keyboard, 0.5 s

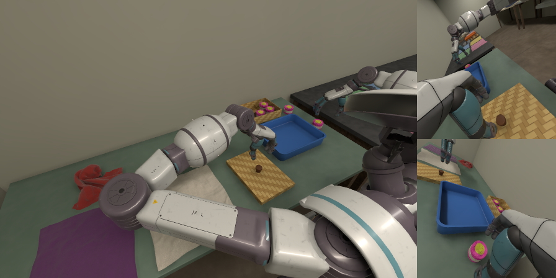R 646 664 966, -5 100 -2, -97 -5 24, 84, tips 21 6 153, 30 110 155, 6 110 154. L 200 630 629, 0 100 0, -89 0 -46, 62, tips 21 -17 153, 30 -99 155, 6 -99 155. Base. Camera 773, -4 65 76, 100 5 0

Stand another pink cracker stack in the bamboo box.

R> a10 r1 q1 l1
